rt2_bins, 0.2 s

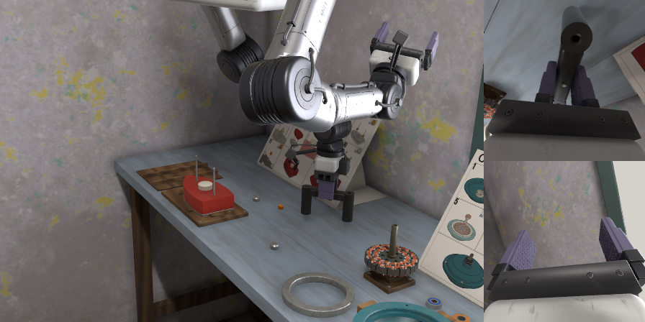R 230 -276 515, 76 17 62, 30 -95 -11, 94. L 249 -76 98, 0 0 -100, 91 42 0, 24. Base. Camera -880 -968 696, 64 69 -34, 74 -68 1

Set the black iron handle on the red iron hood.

0 128 128 128 128 128 128 0 111 160 145 128 127 110 212 128 128 128
